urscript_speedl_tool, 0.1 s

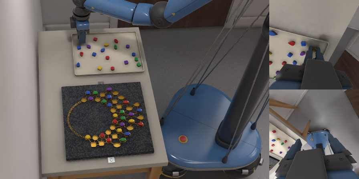R 83 1246 1546, 0 100 0, 44 0 90, 94. L -101 1365 1327, 0 100 0, -22 0 98, 15. Base. Camera 1387, 7 79 62, 100 -9 0

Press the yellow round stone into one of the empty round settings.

speedl(in_tool([0.000, 0.000, 0.000, 0.00, 0.00, 0.00]), a=5) # right
rq_move(0) # right
speedl(in_tool([-0.001, -0.004, -0.068, 0.00, 0.00, 0.00]), a=5) # left
rq_move(255) # left
set_base([0.000, 0.000, 0.00])
